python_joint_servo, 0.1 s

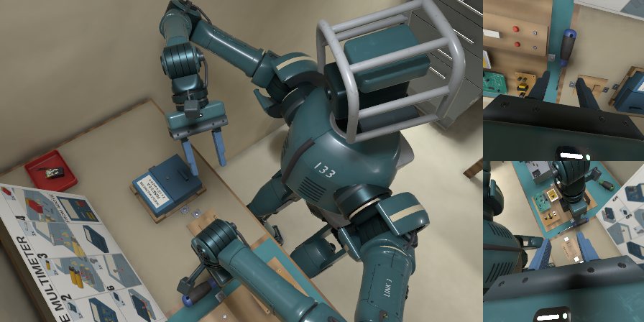R joints 110 45 -72 113 -52 72 -13, 348 -36 335, -1 67 -74, 100 0 -1, 50. L joints 124 34 -118 114 -67 73 83, 393 123 134, 0 0 -100, 22 -97 0, 51. Torso joints 356. Base. Camera 496 311 970, -29 -44 -85, -91 41 10
right.servo_j([1.915, 0.793, -1.256, 1.978, -0.910, 1.249, -0.235])
right.gripper.move(0.050)
left.servo_j([2.163, 0.592, -2.059, 1.995, -1.168, 1.275, 1.447])
left.gripper.move(0.051)
torso.move(0.356)
base.move(0.000, 0.000, 0.000)

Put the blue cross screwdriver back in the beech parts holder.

left.servo_j([2.169, 0.594, -2.053, 1.995, -1.161, 1.282, 1.446])
